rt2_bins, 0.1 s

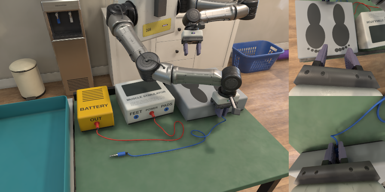R 666 -115 45, 0 1 -100, -38 -93 0, 12. L 389 -25 191, 55 -39 -74, -57 -82 0, 50. Base. Camera 1013 -785 657, -63 47 -61, 60 80 0

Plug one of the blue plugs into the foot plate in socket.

0 128 128 128 128 128 128 167 128 128 128 128 128 128 119 128 128 128
